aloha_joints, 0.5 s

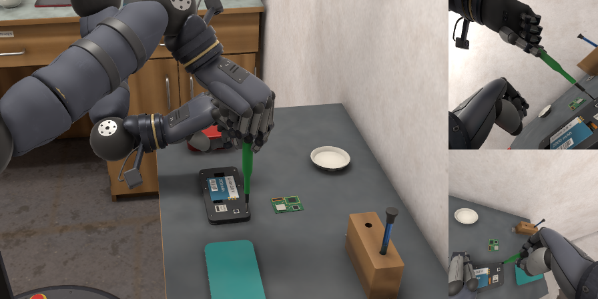R joints 23 28 -48 113 -1 -93 68, 491 -152 1023, 2 -2 -100, 94 -34 3, 2, tips 17 35 124, 16 58 125, 6 45 63, -10 43 56, -22 42 50. L joints 21 -2 -86 60 -75 -90 107, 485 -37 959, 84 25 -49, -51 3 -86, 0, tips 21 -44 80, 18 -48 125, 6 -43 74, -10 -40 67, -22 -39 60. Torso joints 920. Base. Camera 509 -868 1489, -6 83 -56, 100 7 -1
[0.371, -0.030, -1.506, 1.046, -1.306, -1.563, 1.861, 0.00, 0.021, -0.044, 0.080, 0.018, -0.048, 0.125, 0.006, -0.043, 0.074, -0.010, -0.040, 0.067, -0.022, -0.039, 0.060, 0.399, 0.492, -0.843, 1.970, -0.009, -1.619, 1.192, 0.02, 0.017, 0.035, 0.124, 0.016, 0.058, 0.125, 0.006, 0.045, 0.063, -0.010, 0.043, 0.056, -0.022, 0.042, 0.050, 0.920, 0.000, 0.000, 0.000]

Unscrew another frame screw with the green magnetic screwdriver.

[0.371, -0.030, -1.506, 1.047, -1.306, -1.563, 1.861, 0.00, 0.021, -0.044, 0.080, 0.017, -0.048, 0.124, 0.006, -0.043, 0.075, -0.010, -0.040, 0.067, -0.022, -0.039, 0.060, 0.402, 0.491, -0.840, 1.972, -0.007, -1.624, 1.189, 0.00, 0.018, 0.060, 0.113, 0.021, 0.032, 0.113, 0.006, 0.045, 0.063, -0.011, 0.042, 0.056, -0.022, 0.042, 0.050, 0.920, 0.000, 0.000, 0.000]
